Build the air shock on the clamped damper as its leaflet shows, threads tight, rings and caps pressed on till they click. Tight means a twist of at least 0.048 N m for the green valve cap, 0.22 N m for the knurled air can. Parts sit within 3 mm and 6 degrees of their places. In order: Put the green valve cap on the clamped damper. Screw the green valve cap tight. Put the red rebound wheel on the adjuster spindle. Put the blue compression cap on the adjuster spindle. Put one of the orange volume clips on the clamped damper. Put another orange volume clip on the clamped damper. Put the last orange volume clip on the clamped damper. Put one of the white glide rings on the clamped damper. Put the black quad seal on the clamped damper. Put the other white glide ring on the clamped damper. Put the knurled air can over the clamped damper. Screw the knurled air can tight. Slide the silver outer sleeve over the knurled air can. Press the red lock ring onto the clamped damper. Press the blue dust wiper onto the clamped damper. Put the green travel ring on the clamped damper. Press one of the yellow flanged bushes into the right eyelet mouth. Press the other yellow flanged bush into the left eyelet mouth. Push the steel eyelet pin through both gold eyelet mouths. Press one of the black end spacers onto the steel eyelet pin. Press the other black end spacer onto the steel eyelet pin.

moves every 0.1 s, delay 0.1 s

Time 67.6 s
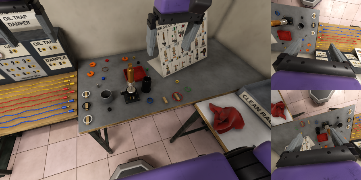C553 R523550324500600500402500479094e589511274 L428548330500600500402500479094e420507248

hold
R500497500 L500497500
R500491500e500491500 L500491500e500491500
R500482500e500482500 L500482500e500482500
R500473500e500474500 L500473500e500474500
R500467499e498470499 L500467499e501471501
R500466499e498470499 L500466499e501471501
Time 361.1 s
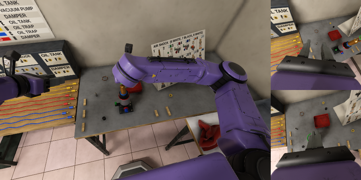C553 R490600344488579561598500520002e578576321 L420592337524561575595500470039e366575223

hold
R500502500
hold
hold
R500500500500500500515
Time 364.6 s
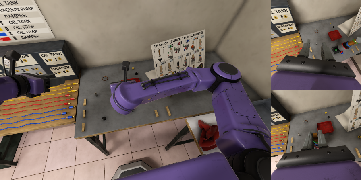C553 R485605342484559579598500519019e574577322 L420592337524561576595500470039e366575223

R500503500
R500503500500500500504
R500503500
R500503500500500500504
R500504500
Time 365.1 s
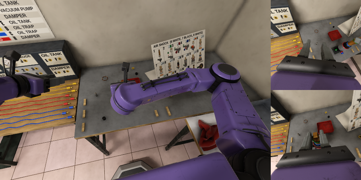C553 R485606342484559579598500519031e574577322 L420592337524561575595500470039e366575223

R500505499
R500506499
R500506500
R500504500
hold
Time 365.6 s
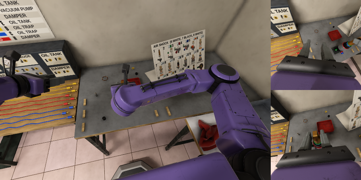C553 R485608342484559579598500520031e574579322 L420592337524561575595500470039e366575223

hold
hold
R501503500
R501506500
R500512500
R500517500
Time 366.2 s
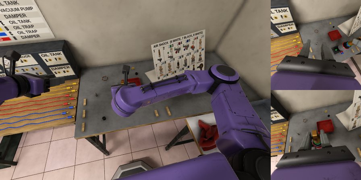C553 R485611342484559579598500519031e574579322 L420592337524561575595500470039e366575223

R500519500
R500519500
R500515500
R500512499
R500507500
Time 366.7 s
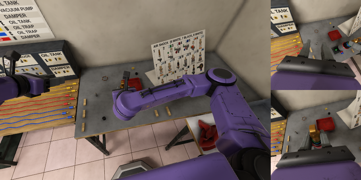C553 R485617342484559579598500519031e574583321 L420592337524561575595500470039e366575223

hold
hold
R501502500500500500500
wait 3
R501500496
R502497491
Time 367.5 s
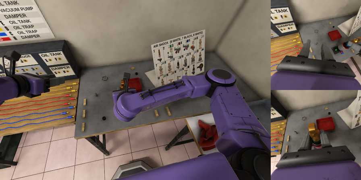C553 R485618342484558580598500520031e575583321 L420592337524561576595500470039e366575223

R504492482
R507487476
R515488475499502500500
R523494481498504500500
R535506496496507500500
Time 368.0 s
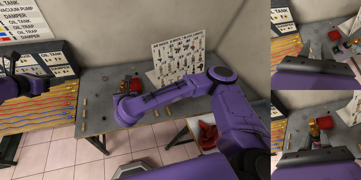C553 R488614334485559579598500519031e575579321 L420592337524561576595500470039e366575223

R546517510494509501500
R554526521493510501500
R558531526493511501511e557520472
R559532528494512500500e554518469
R560533528494513500500e550515466
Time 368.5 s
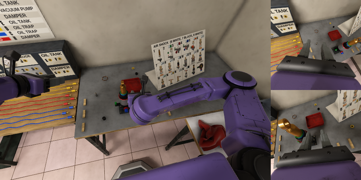C553 R509623341495566575600503505042e595584313 L420592336524561575595500470039e366575223

R560533529494513500500e545510465
R560533529494513500500e540506466
R560533529494513500500
R560533529495513500500
R560532529495513500500
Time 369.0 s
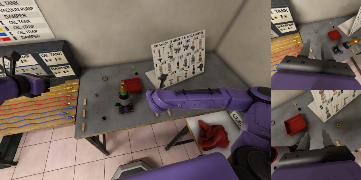C553 R533637352508572569599502487042e611587300 L420592336524561575595500470039e366575223

R559532528495513500500
R556531526495512500500
R551528524496511499500
R541522519497509499500
R529515514498506499500
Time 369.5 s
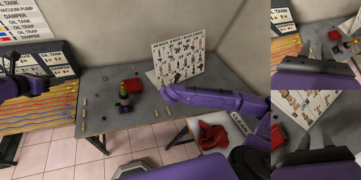C553 R555649363519576562596500471042e617586292 L420592336524561575595500470039e366575223

R517508508499504500500
R508504503
hold
hold
R500500500
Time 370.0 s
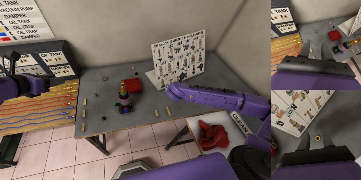C553 R559651365521576561594500467042e618586291 L420592337524561575595500470039e366575223

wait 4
R500503500500500500488
R500506500
R500512499
R501516499
R501519499500499500500
